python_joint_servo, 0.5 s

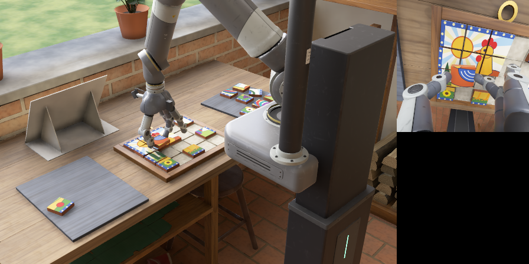R joints -38 38 -28 119 25 36 56, 511 112 72, 0 0 -100, 17 -99 0, 50, tips 0 -38 176, 30 103 173, 0 35 178, -30 98 175. Torso joints 820. Base. Camera -649 971 906, 65 -58 -49, -67 -74 -2
arm.servo_j([-0.659, 0.664, -0.484, 2.073, 0.440, 0.626, 0.981])
arm.gripper.move(0.050)
arm.move_thumb(0.000, -0.038, 0.176)
arm.move_index(0.030, 0.103, 0.173)
arm.move_middle(0.000, 0.035, 0.178)
arm.move_ring(-0.030, 0.098, 0.175)
torso.move(0.820)
base.move(0.000, 0.000, 0.000)

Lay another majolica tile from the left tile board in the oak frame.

arm.servo_j([-0.535, 0.650, -0.485, 2.187, 0.558, 0.527, 0.893])
arm.gripper.move(0.035)
arm.move_thumb(0.000, -0.030, 0.174)
arm.move_index(0.030, 0.109, 0.169)
arm.move_middle(0.000, 0.023, 0.175)
arm.move_ring(-0.030, 0.099, 0.175)
torso.move(0.821)
